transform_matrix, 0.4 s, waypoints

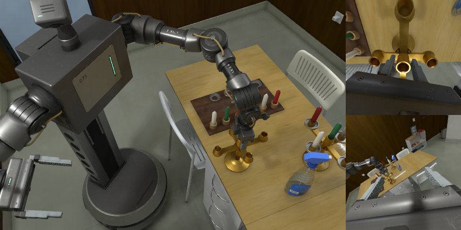R 391 -399 579, 80 52 -30, 49 -86 -16, 110. L 647 192 170, 0 0 -100, 60 -80 0, 43. Camera 792 -488 1195, -36 51 -78, 86 51 -6
right matrix: 0.340 0.491 0.802 0.391 0.018 -0.856 0.516 -0.399 0.940 -0.161 -0.300 0.579; gripper: 0.110
left matrix: 0.802 0.598 -0.001 0.647 0.598 -0.802 -0.001 0.192 -0.001 0.000 -1.000 0.170; gripper: 0.043

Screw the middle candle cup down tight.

right matrix: 0.340 0.490 0.803 0.391 0.018 -0.857 0.515 -0.398 0.940 -0.161 -0.300 0.579
left matrix: 0.048 0.999 0.000 0.647 0.999 -0.048 0.000 0.192 0.000 0.000 -1.000 0.170
